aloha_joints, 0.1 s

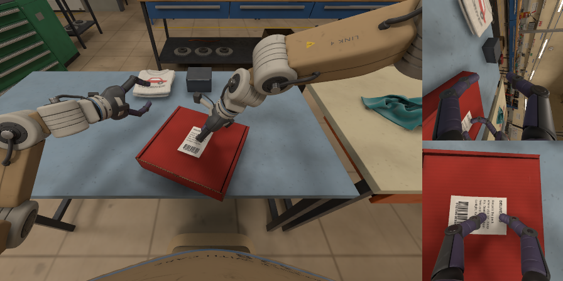R joints 113 5 -120 92 -33 6 -153, 449 32 81, 21 46 -86, 92 -40 1, 22, tips 0 -19 146, 0 20 147. L joints 29 31 -8 117 -56 -39 -112, 546 211 161, 83 -43 -35, 32 -14 94, 49, tips 0 33 146, 0 -33 146. Torso joints 423. Base. Head 0 52. Camera 102 1 485, 61 0 -79, 0 -100 0
[0.513, 0.549, -0.132, 2.043, -0.972, -0.682, -1.952, 0.39, 0.000, 0.033, 0.146, 0.000, -0.033, 0.146, 1.974, 0.081, -2.096, 1.614, -0.572, 0.102, -2.667, 0.18, 0.000, -0.019, 0.146, 0.000, 0.020, 0.147, 0.423, 0.000, 0.000, 0.000, -0.001, 0.907]

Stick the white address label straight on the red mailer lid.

[0.525, 0.563, -0.118, 2.012, -0.974, -0.634, -1.964, 0.39, 0.000, 0.033, 0.146, 0.000, -0.033, 0.146, 1.957, 0.073, -2.103, 1.600, -0.569, 0.108, -2.672, 0.21, 0.000, -0.020, 0.147, 0.000, 0.022, 0.148, 0.423, 0.000, 0.000, 0.000, -0.001, 0.907]
